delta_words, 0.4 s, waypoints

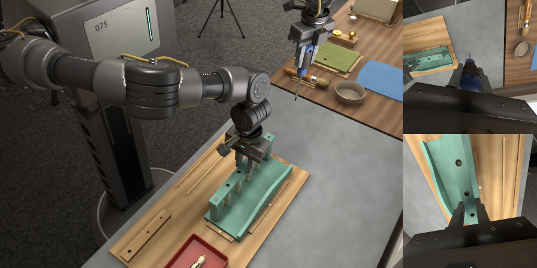R 105 793 603, 0 100 0, -79 0 61, 25. L 279 603 828, 0 100 0, 89 -1 46, 32. Base. Camera 925, -1 74 67, 100 2 0

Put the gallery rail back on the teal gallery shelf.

R right 1 down 10 tipaway 0 close 25 L right 0 tipaway 0 close 32 B500500500
